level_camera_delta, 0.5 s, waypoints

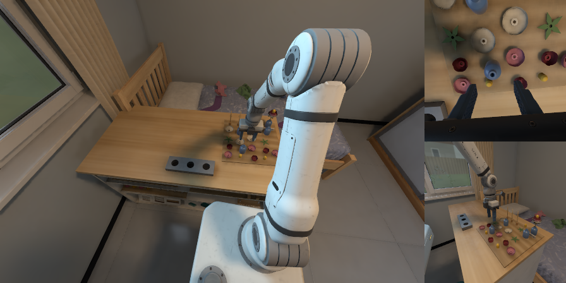R 190 617 499, 1 100 0, 99 -1 -12, 57. Base. Camera 757, 0 79 61, 100 0 0

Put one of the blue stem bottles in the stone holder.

R494558500500500500500 B500500500
